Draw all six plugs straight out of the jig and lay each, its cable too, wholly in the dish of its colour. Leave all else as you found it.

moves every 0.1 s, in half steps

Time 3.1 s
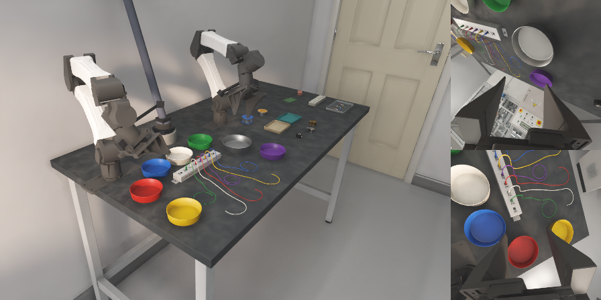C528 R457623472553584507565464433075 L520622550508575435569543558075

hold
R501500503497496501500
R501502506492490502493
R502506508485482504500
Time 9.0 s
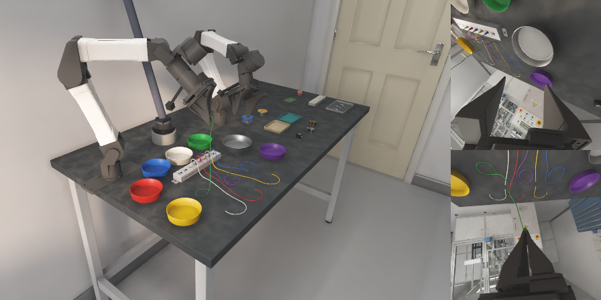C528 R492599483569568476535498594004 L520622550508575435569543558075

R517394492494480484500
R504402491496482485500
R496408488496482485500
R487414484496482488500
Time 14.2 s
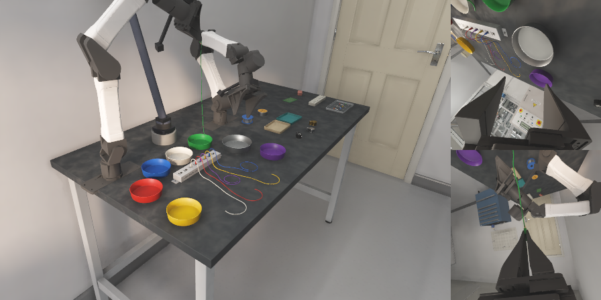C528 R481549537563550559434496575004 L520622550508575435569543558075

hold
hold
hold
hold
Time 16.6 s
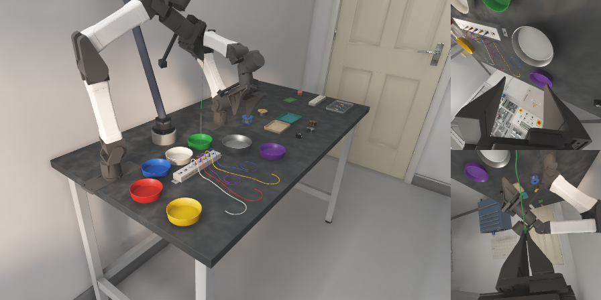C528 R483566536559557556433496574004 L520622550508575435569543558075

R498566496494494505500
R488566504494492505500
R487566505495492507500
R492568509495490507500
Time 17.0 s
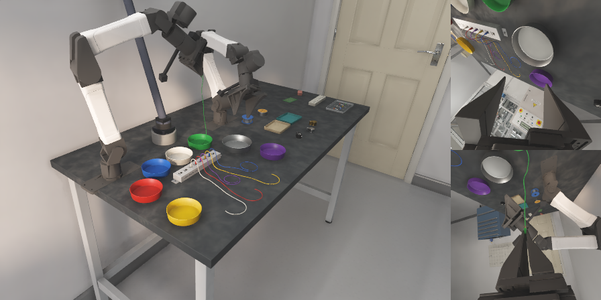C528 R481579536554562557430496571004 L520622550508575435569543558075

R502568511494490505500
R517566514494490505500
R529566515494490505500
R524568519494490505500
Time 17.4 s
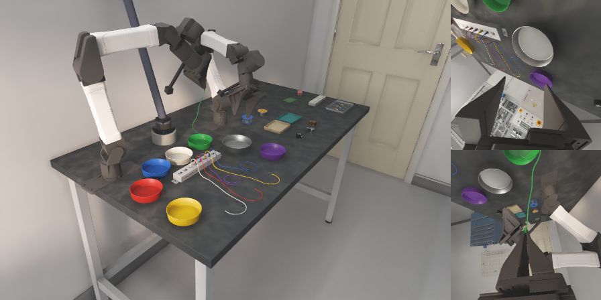C528 R485592539548567557425497566004 L520622550508575435569543558075

R513570516493492507500
R499572516493492507500
R488572521493490507500
R479572527493490507500
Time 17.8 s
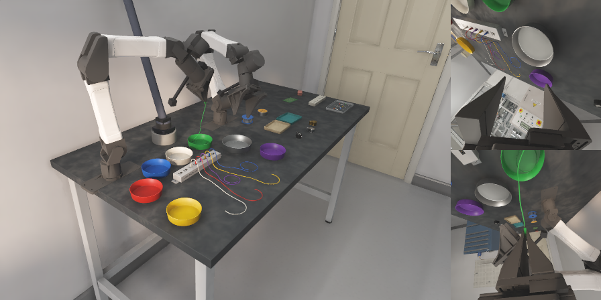C528 R484606543541572556422496562004 L520622550508575435569543558075

R475570529493490507500
R461570522493490507500
R447570514493490507500
R439572507491492506500
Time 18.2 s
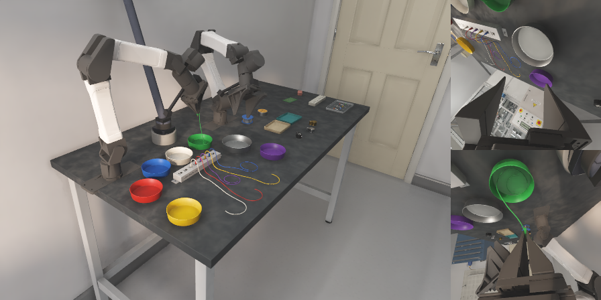C528 R476620547534576555418496557004 L520622550508575435569543558075

R443570502492494504500
R461564500496496502500
R481560499
R503556492
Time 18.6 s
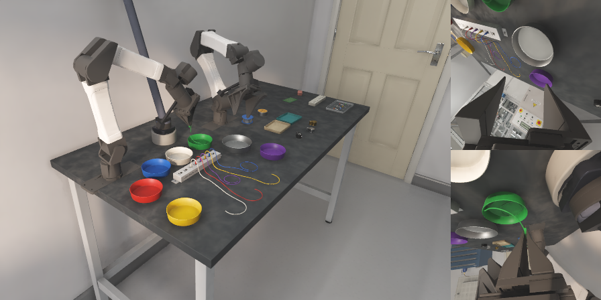C528 R469633547532578554417496555004 L520622550508575435569543558075

R521556483
R539560483
R549558485
R549550492
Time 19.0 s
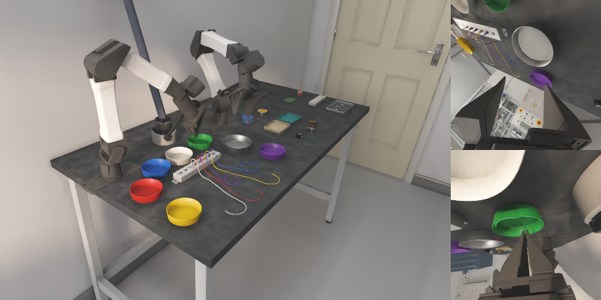C528 R477643544532578554417496555004 L520622550508575435569543558075

R542536500
R529522503
R518508502
R509502501
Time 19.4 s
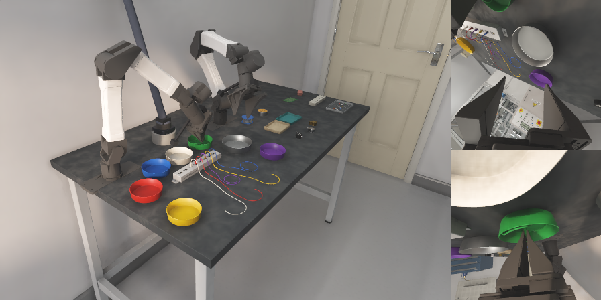C528 R482647544532578554417496555004 L520622550508575435569543558075

hold
hold
hold
R503500502500500500518
hold
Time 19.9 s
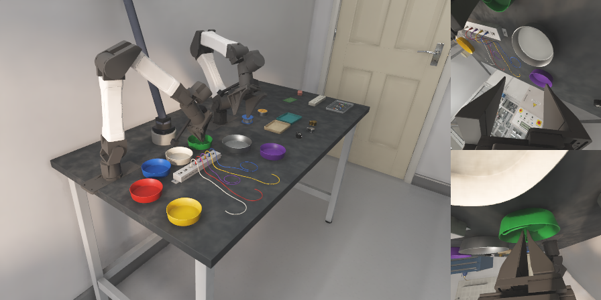C528 R482647544531578554417496555017 L520622550508575435569543558075

hold
hold
R501492498
R501476498
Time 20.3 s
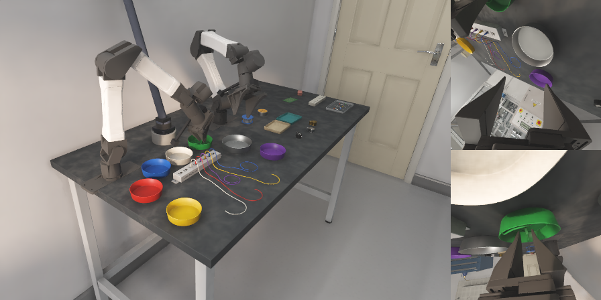C528 R482647544531578553417496555022 L520622550508575435569543558075

R501450498
R503420499501502498500
R501412488501516498500
R497426466500538500500
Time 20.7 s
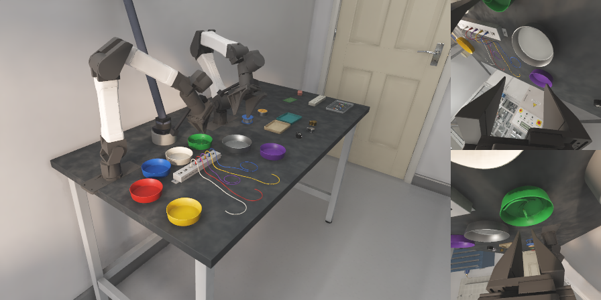C528 R482635543534578552419496558022 L520622550508575435569543558075

R489456446498554503500
R482480439498560503500
R479496435498562503500
R478502434498564503500
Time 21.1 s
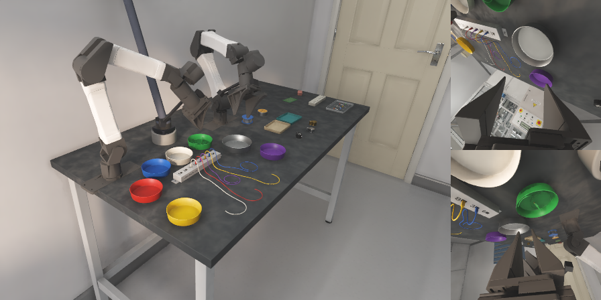C528 R479629532550580535448496585022 L520622550508575435569543558075

R478502436498564503500
R477504435498562503500
R476504433498564503500
R473504433498564503500
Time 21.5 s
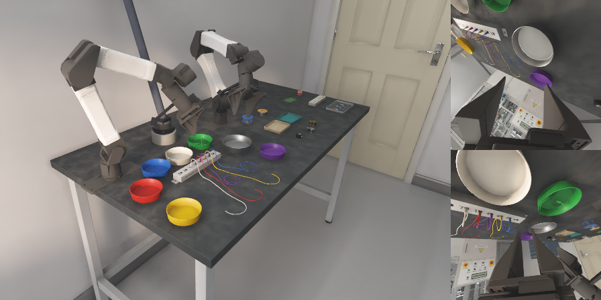C528 R475629519558581510489496599022 L520622550508575435569543558075

R473504433498564503500
R475504434498564503500
R475504434498564503500
R476504433498564503500
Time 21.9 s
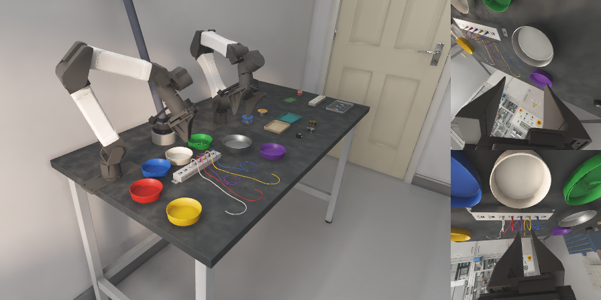C528 R471630506554582483532498595022 L520622550508575435569543558075

R487516435498556503500
R506536441499540502500
R524554451500524500500
R531560463
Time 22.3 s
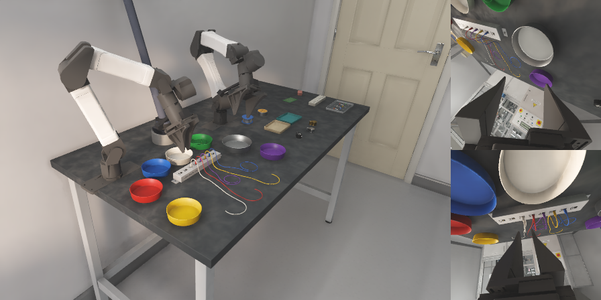C528 R471636495546582468559499581022 L520622550508575435569543558075

R527552475499504502497
R519538484
R512526489500500500500
R506518495
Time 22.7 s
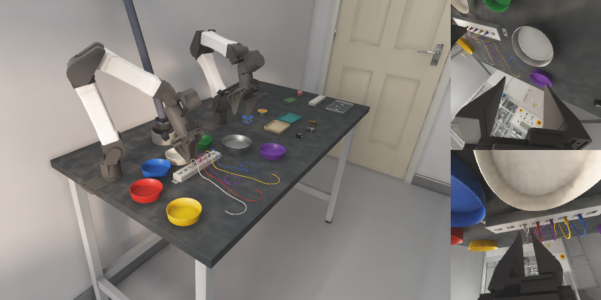C528 R476644491546582467560499580019 L520622550508575435569543558075

R502512497
hold
R498504499
hold
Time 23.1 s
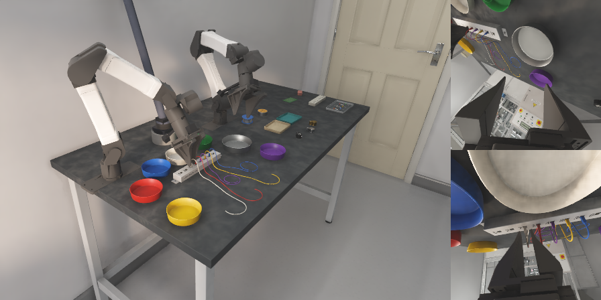C528 R476645491546582467560499580019 L520622550508575435569543558075

hold
hold
hold
hold
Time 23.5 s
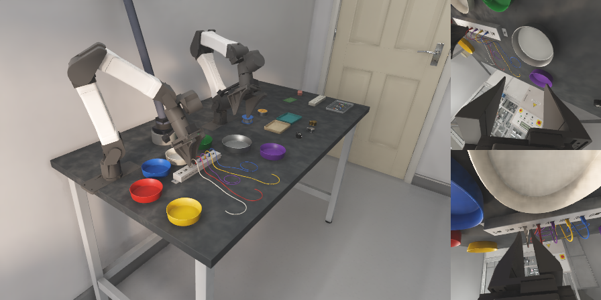C528 R476645491546582467560499580019 L520622550508575435569543558075

hold
hold
hold
hold
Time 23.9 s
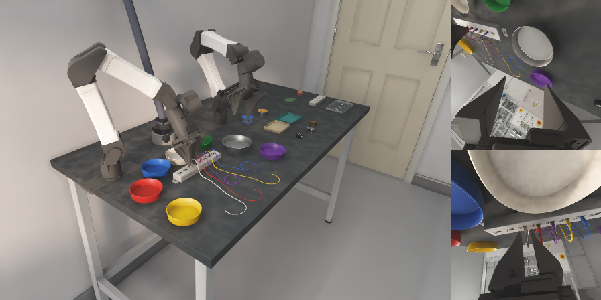C528 R476645491546582467560499580019 L520622550508575435569543558075

hold
hold
hold
hold
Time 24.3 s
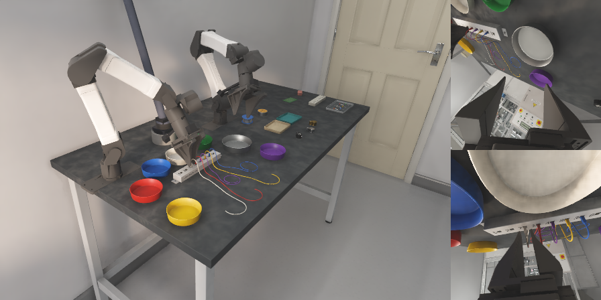C528 R476645491546582467560499580019 L520622550508575435569543558075

hold
hold
hold
hold
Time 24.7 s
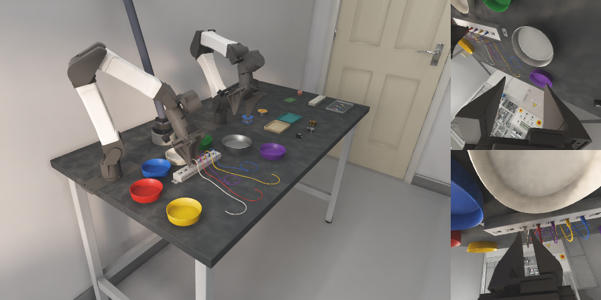C528 R476645491546582467560499580019 L520622550508575435569543558075

hold
R498504499500500500481
hold
R498502499
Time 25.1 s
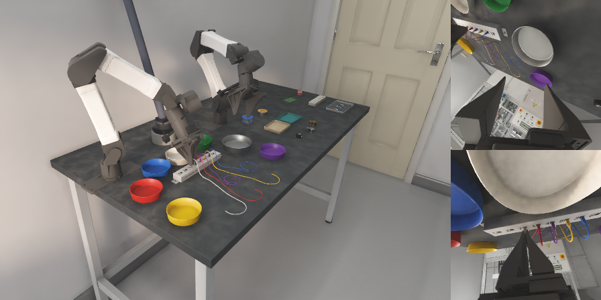C528 R476645491546582467560499580004 L520622550508575435569543558075

hold
R498500499499500502500
R498498499
R498492496
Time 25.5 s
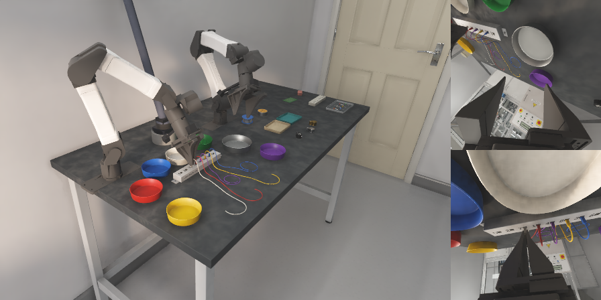C528 R476645491546582467560499580004 L520622550508575435569543558075

R498486499
R498476499
R502460494
R504448491
